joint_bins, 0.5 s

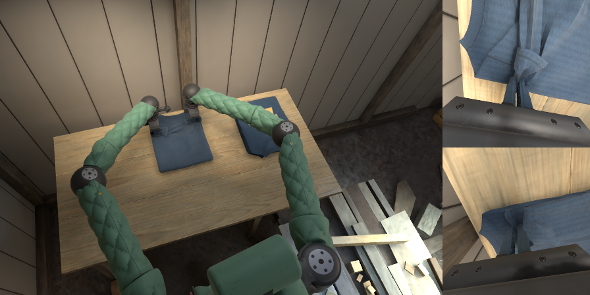R joints 86 21 -96 60 -90 81 -47, 1006 -119 45, 0 0 -100, -100 6 0, 7. L joints 93 18 -111 62 102 -74 -52, 994 89 43, 0 0 -100, -100 6 0, 5. Torso joints 625. Base. Camera 11 166 1430, 48 -23 -85, -35 -94 5

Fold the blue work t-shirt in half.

128 128 128 128 128 128 128 14 128 128 128 127 128 128 127 0 128 128 128 128
